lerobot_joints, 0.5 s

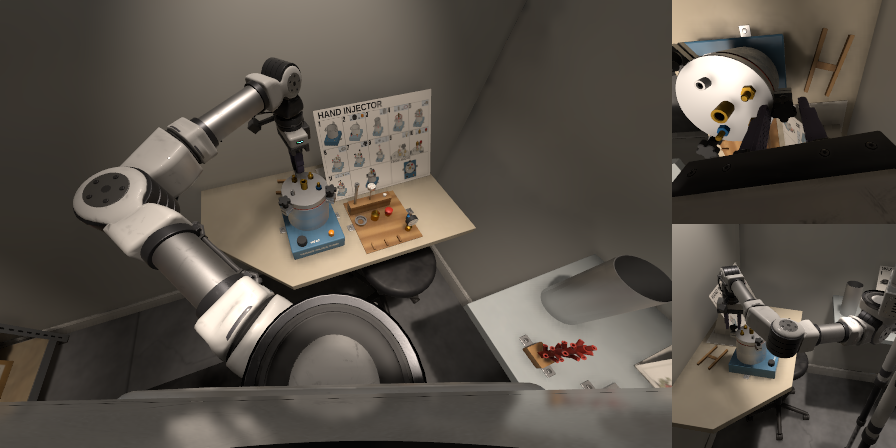R joints -59 97 84 95 82 96 27, 761 102 188, 0 0 -100, 89 45 0, 37. Torso joints 644. Base. Head -1 55. Camera 242 -1 621, 57 -1 -82, -2 -100 0
{"j1.pos": -59.1, "j2.pos": 97.4, "j3.pos": 83.6, "j4.pos": 94.9, "j5.pos": 81.9, "j6.pos": 95.7, "j7.pos": 26.6, "grip.pos": 33, "t1.pos": 644.3, "forward.pos": 0.0, "left.pos": 0.0, "turn_left.pos": 0.0, "pan.pos": -1.0, "tilt.pos": 54.9}

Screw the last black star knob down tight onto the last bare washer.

{"j1.pos": -59.4, "j2.pos": 100.8, "j3.pos": 86.7, "j4.pos": 94.9, "j5.pos": 78.9, "j6.pos": 92.4, "j7.pos": -38.9, "grip.pos": 33, "t1.pos": 644.3, "forward.pos": 0.0, "left.pos": -0.1, "turn_left.pos": 0.0, "pan.pos": -1.1, "tilt.pos": 54.9}
